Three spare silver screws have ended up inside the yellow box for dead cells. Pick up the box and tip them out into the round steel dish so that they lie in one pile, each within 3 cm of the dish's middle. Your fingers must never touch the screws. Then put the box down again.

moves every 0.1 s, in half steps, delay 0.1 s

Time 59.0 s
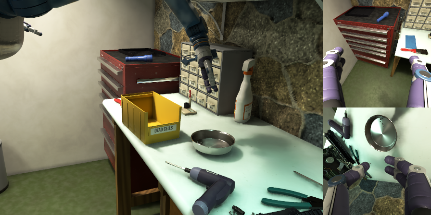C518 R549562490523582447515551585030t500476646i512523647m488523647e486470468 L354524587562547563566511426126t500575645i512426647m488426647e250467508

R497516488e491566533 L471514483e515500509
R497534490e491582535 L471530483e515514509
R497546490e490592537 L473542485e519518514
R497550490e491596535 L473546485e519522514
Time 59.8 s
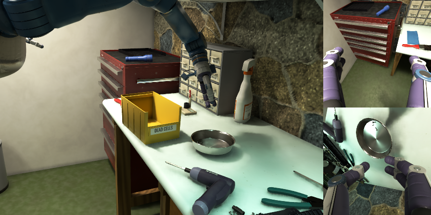C518 R549577490523582447515551585030t500476646i512523647m488523647e486484468 L354539587562547563566511426126t500575645i512426647m488426647e251479509

R497536490e491584531 L473534485e511526509
R497536490e491584529 L473534485e511528507
R497532490e491582529 L473530483e512528505
R497524490e491576527 L473518483e508528503
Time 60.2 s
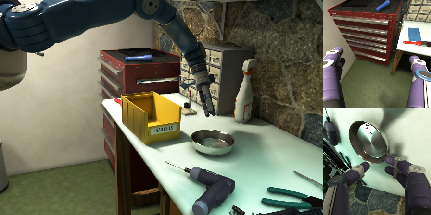C518 R549586490523582447515551585030t500476646i512523647m488523647e486493468 L354548587562547563566511426126t500575645i512426647m488426647e251488509

R497508490 L475504484e510506505
Le511488507
hold
L473492485
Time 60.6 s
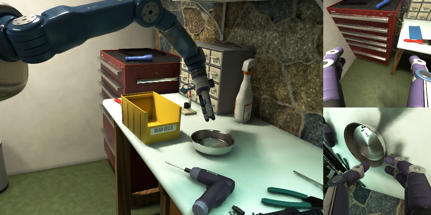C518 R549589491523582447515551585030t500476646i512523647m488523647e486497468 L354552587562547563566511426126t500575645i512426647m488426647e251493508

hold
R497498490
R499504488
R501514484500500498500
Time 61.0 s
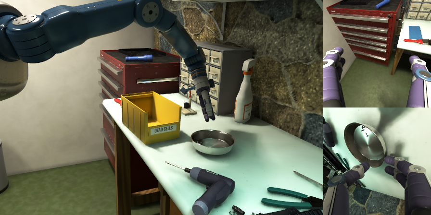C518 R549590490523582447515551585030t500476646i512523647m488523647e486498468 L354552587562547563566511426126t500575645i512426647m488426647e251493508

R504522482
R506528480
R506530480
R504532480
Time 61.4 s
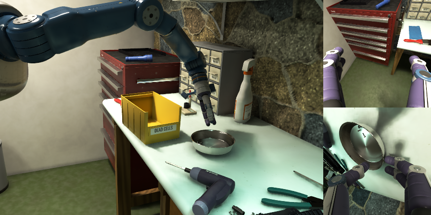C518 R551594489524582447515551585030t500476646i512523647m488523647e487501469 L354552587562547563566511426126t500575645i512426647m488426647e251493508

R504532480
R504530480502500498500
R502522480
R502516482
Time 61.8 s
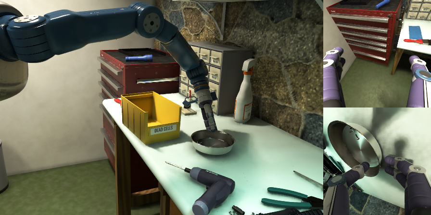C518 R552602487524582448515550585030t500476646i512523647m488523647e488506469 L354552587562547563566511426126t500575645i512426647m488426647e251493508

hold
R497498490
hold
hold
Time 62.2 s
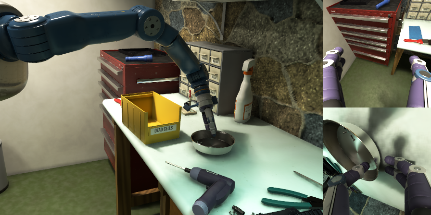C518 R553605486524582448515550585030t500476646i512523647m488523647e488508469 L354552587562547563566511426126t500575645i512426647m488426647e251493508

Rt500505500i500494500m500494500
hold
Rt500505500i500494500m500494500
Rt500505500i500494500m500494500
Rt500505500i500494500m500494500
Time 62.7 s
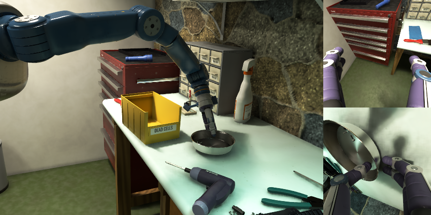C518 R553605486524582448515550586020t500481646i512518647m488518647e488508469 L354552587562547563566511426126t500575645i512426647m488426647e251493508

Rt500505500i500494500m500494500
Rt500505500i500494500m500494500
Rt500505500i500494500m500494500
Rt500505500i500499500m500494500
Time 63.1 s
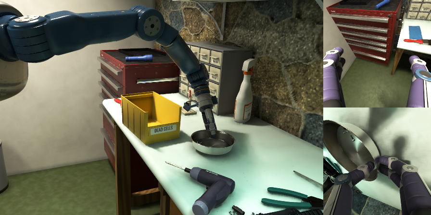C518 R553605486524582448515550586006t500488646i512511647m488510647e488508469 L354552587562547563566511426126t500575645i512426647m488426647e251493508

Rt500505500m500495500
R497494488498500500500t500501500i500497499m500498499
R497490488496500500500t500507496i500491496m500493496
R495486489494500499500t500517490i500483492m500485492
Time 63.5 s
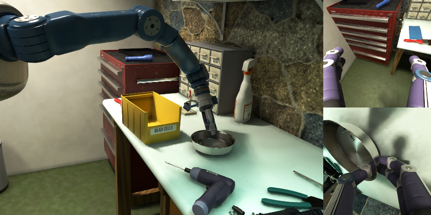C518 R553605486524582448515550585000t500492646i512510647m488507648e488508469 L354552587562547563566511426126t500575645i512426647m488426647e251493508

R495480489490500501500t500526483i500477488m500478488
R495474491488500501500t500521488i500482492m500484492
R495470491486500501500t500519489i500483492m500486493
R493468489486502501500t500522487i500481491m500484492
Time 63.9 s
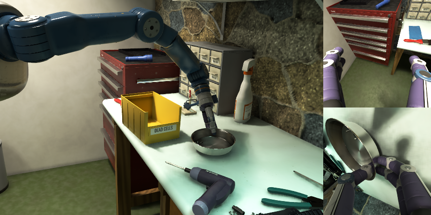C518 R553603486523579444514555583000t500493645i512508646m488504646e487509471 L354552587562547563566511426126t500575645i512426647m488426647e251493508

R491460487490502501500t500525484i500479489m500482490
R489450489t500526483i500478488
R485444487
R481444484
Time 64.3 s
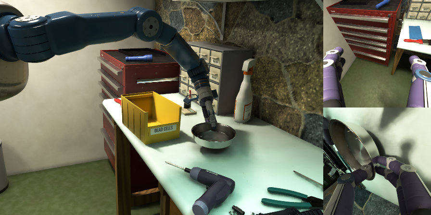C518 R552595487522576439513559580000t500493645i512508646m488504646e486505471 L354552587562547563566511426126t500575645i512426647m488426647e251493508

R478448482
R476454482
R478460482
R479468484
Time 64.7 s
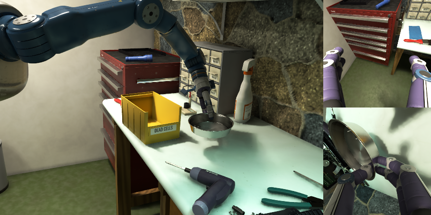C518 R549587485523576440514559580000t500493645i512508646m488504646e486497468 L354552587562547563566511426126t500575645i512426647m488426647e251493508

R483476486
R487482487
R493486487
R497490490496500500500
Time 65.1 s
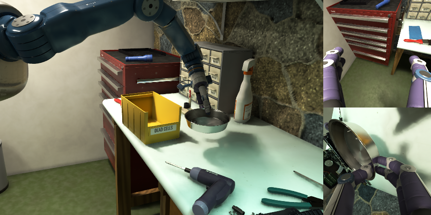C518 R546583484523576439514559580000t500493645i512508646m488504646e486492465 L354552587562547563566511426126t500575645i512426647m488426647e251493508

hold
hold
R515492491496502504500
R523492492493502507500
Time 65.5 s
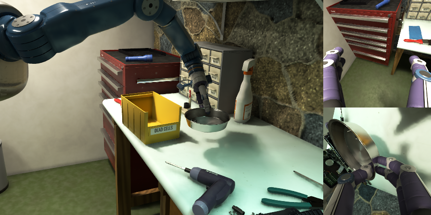C518 R546583484523576439513560579000t500493645i512508646m488504646e486494466 L354552587562547563566511426126t500575645i512426647m488426647e251493508

R488496497493500509500
R448498499493500507500
R481494492496500504500
R532490485
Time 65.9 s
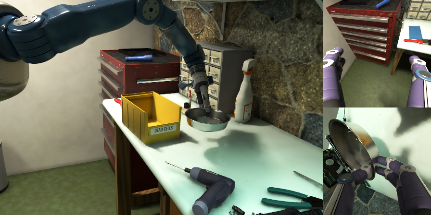C518 R544584485518575436510563577000t500493645i512508646m488504646e485494468 L354552587562547563566511426126t500575645i512426647m488426647e251493508

R511494487
R462496494
R485492493498500504500
R532488485499502508500
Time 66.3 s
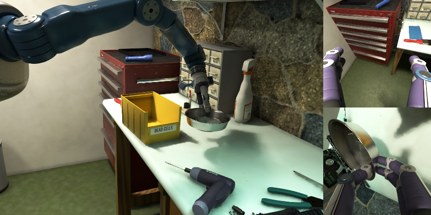C518 R544584485518575436509563577000t500493645i512508646m488504646e485495468 L355552587562547563566511426126t500575645i512426647m488426647e251493508

R513492487499502510500
R467498493499500510500
R485494491499500506500
R528488483
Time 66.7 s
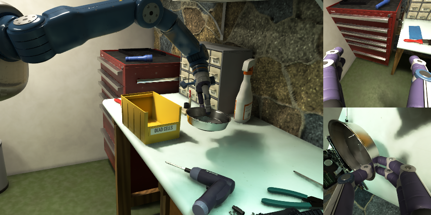C518 R545584485513576437505563577000t500493645i512508646m488504646e486497468 L355552587562547563566511426126t500575645i512426647m488426647e251493508

R507490487
R462496494
R483494492
R530490483
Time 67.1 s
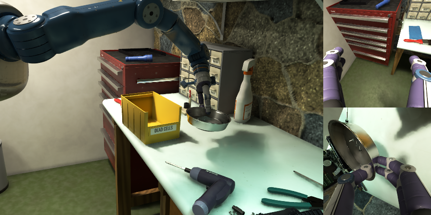C518 R545584485512577437504563578000t500493645i512508646m488504646e486497468 L354552587562547563566511426126t500575645i512426647m488426647e251493508

R509492487i500477488m500483491
R460496494
R481492492
R528488483
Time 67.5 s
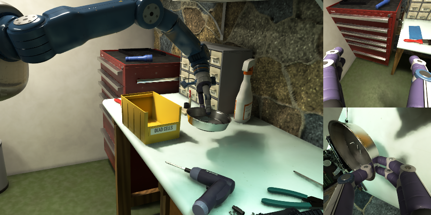C518 R545584485512577437504563578000t500493645i512507646m488504646e486497468 L355552587562547563566511426126t500575645i512426647m488426647e251493508

R509492487
R460496494
R464492495497500492500
R499488488495502486500
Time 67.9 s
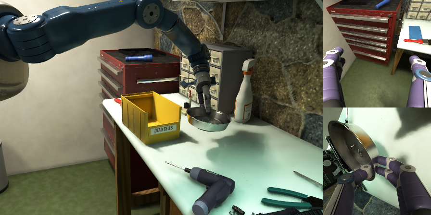C518 R545584485512577437504563578000t500493645i512507646m488504646e486497468 L355552587562547563566511426126t500575645i512426647m488426647e251493508

R513492487496502482500
R507496489496502484500
R499496492497500490500
hold
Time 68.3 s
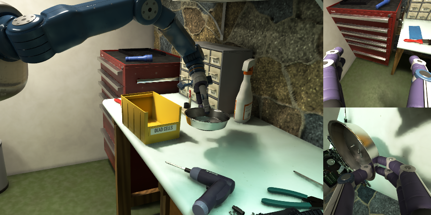C518 R545583485519574436511563577000t500493645i512507646m488504646e485495468 L354552587562547563566511426126t500575645i512426647m488426647e251493508

hold
hold
R501494490
R505498490t500526483m500484492
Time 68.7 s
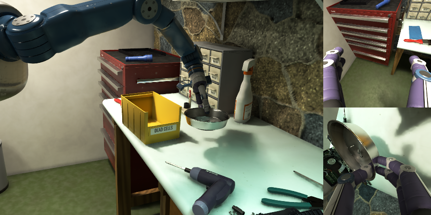C518 R545583485521574436512563577000t500493645i512507646m488504646e485495468 L354552587562547563566511426126t500575645i512426647m488426647e251493508

R509502493
R511508493
R513514495500500498500
R515522493
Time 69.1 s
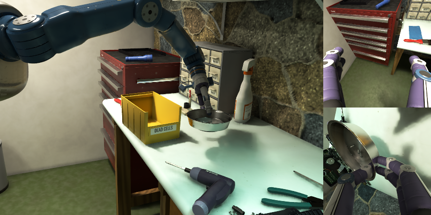C518 R548586485521574436512563576000t500493645i512507646m488504646e486499470 L354552587562547563566511426126t500575645i512426647m488426647e251493508

R513526493500502498500
R511530493500502498500
R507532493
R503532490
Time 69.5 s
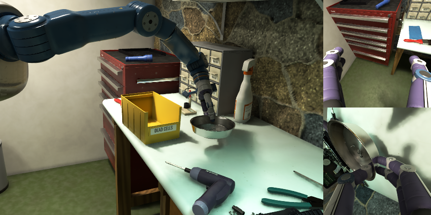C518 R551593486521575437513562577000t500493645i512507646m488504646e486508473 L354552587562547563566511426126t500575645i512426647m488426647e251493508

R497532488
R491528487
R489522485498500500500
R491512485
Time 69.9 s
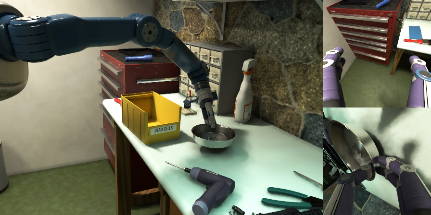C518 R552600487521575437513562577000t500493645i512507646m488504646e485514474 L354552587562547563566511426126t500575645i512426647m488426647e251493508

R491506485
R489502485
R489500485
R489498485
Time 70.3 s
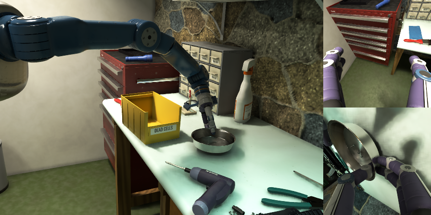C518 R552604487521575437512562578000t500493645i512507646m488504646e485518475 L354552587562547563566511426126t500575645i512426647m488426647e251493508

R488498483
R487498485
hold
R488494483
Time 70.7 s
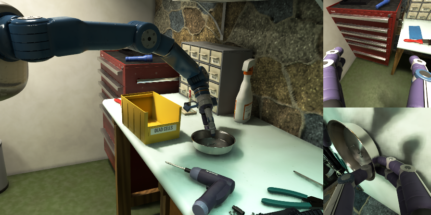C518 R553605487521575437512562578000t500493645i512507646m488504646e485519475 L354552587562547563566511426126t500575645i512426647m488426647e251493508

hold
Rt500526482i500477487m500485493
hold
hold
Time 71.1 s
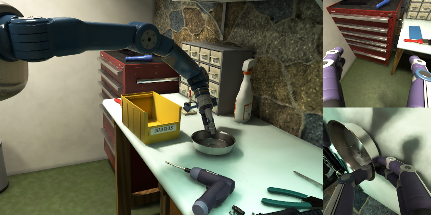C518 R552605487521575437512562578000t500493645i512507646m488504646e485519475 L354552587562547563566511426126t500575645i512426647m488426647e251493508

hold
R486492483
hold
hold
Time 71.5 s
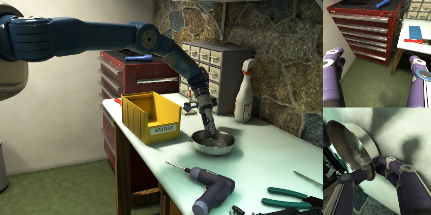C518 R552605487521575437512562578000t500493644i512507646m488504646e485519475 L354552587562547563566511426126t500575645i512426647m488426647e251493508

hold
Rt500514493i500487495m500492497
R489488485500502500500t500499500i500499500m500499500
Rt500498500i500502500m500502500
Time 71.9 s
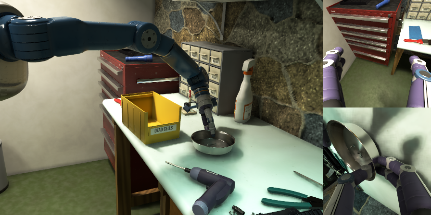C518 R552605487521575437512562578000t500492645i512508647m488505646e485518475 L354552587562547563566511426126t500575645i512426647m488426647e251493508

R489490487498500498500t500497500i500504500m500504500
R489490489t500491500i500511500m500513500
R489484491t500478500i500523499m500521499
R486474497t500470500i500527500m500528500
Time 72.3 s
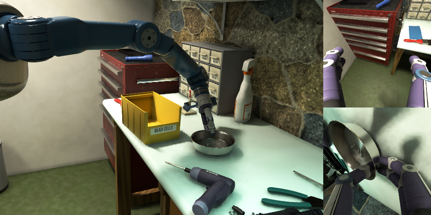C518 R552605487521575437513562578007t500487645i512512647m488510646e485518475 L354552587562547563566511426126t500575645i512426647m488426647e251493508

R484464502t500478500i500522500m500525501
R479448508t500488500
R477434512
R477426512498502502500
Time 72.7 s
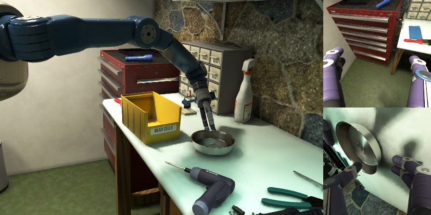C518 R550597491522575437513561578064t500459646i512540647m488540647e483511476 L354552587562547563566511426126t500575645i512426647m488426647e251493508

R477426508
R477426506
R476428502498500502500
R478440496
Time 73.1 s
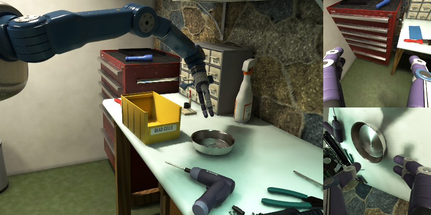C518 R549584496521575438513561578066t500458646i512541647m488541647e482505476 L354552587562547563566511426126t500575645i512426647m488426647e251493508

R481456490
R485478487
hold
hold
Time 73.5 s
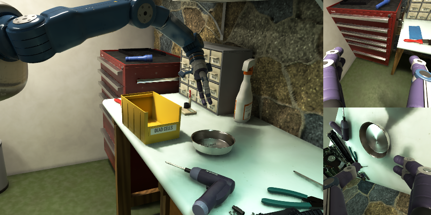C518 R547574498521575438513561578066t500458646i512541647m488541647e481499476 L354552587562547563566511426126t500575645i512426647m488426647e251493508

hold
hold
hold
hold
R491500487
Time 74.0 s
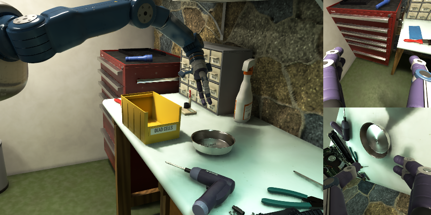C518 R547574498521575437512562578066t500458646i512541647m488541647e481499476 L354552587562547563566511426126t500575645i512426647m488426647e251493508

hold
hold
hold
hold
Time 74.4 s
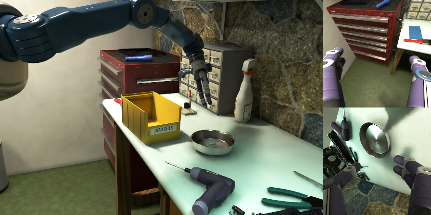C518 R547574498521575437512562578066t500458646i512541647m488541647e481499476 L354552587562547563566511426126t500575645i512426647m488426647e251493508

hold
hold
hold
hold
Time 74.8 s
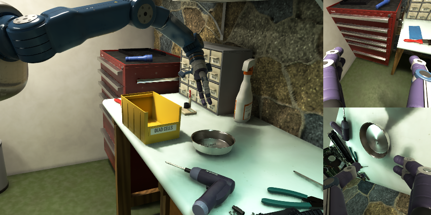C518 R547574498521575437512562578066t500458646i512541647m488541647e481499476 L354552587562547563566511426126t500575645i512426647m488426647e251493508

hold
hold
hold
hold
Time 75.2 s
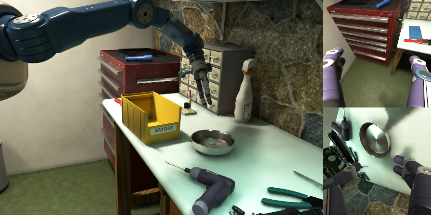C518 R547574498521575437512562578066t500458646i512541647m488541647e481499476 L354552587562547563566511426126t500575645i512426647m488426647e251493508

done
